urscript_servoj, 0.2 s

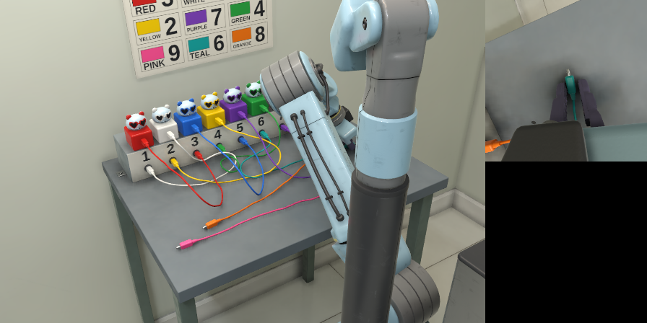R joints -8 41 -47 94 -12 51 55, 542 -293 16, -7 -49 -87, -99 13 0, 18. Torso joints 299. Base. Camera -337 468 666, 76 -39 -52, -48 -88 -5
servoj([-0.1367, 0.7135, -0.8140, 1.6491, -0.2099, 0.8906, 0.9623])
rq_move(192)
set_torso([0.299])
set_base([0.000, 0.000, 0.0000])

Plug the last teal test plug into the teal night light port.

servoj([-0.1360, 0.7144, -0.8132, 1.6484, -0.2094, 0.8887, 0.9623])
rq_move(255)
set_base([0.000, 0.000, -0.0001])
